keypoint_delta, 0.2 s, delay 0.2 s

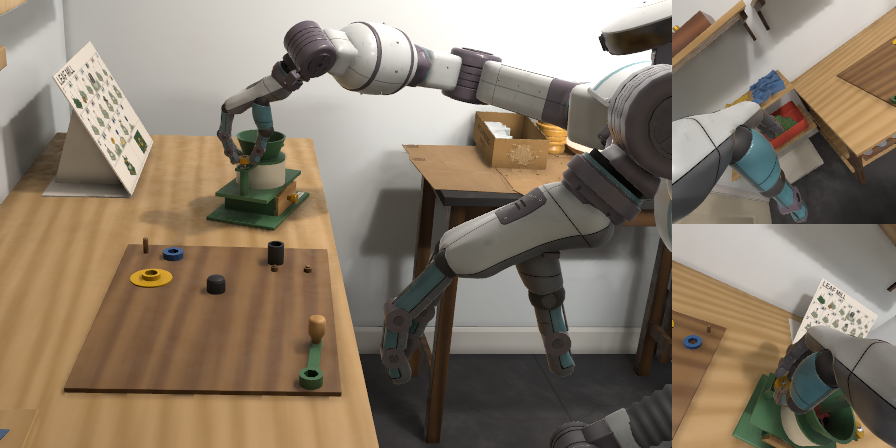R -157 515 1653, -3 100 -1, -96 -2 28, 17, tips 21 39 153, 34 75 154, 9 77 154. L 145 376 651, 0 100 0, 100 0 4, 119, tips 21 13 152, 30 -130 154, 6 -130 154. Base. Camera 665, 2 37 93, 100 -5 0

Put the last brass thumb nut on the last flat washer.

R500501501505500498496500502t500497500i500504500m500504500 L500500500501499501500499501 B500500500
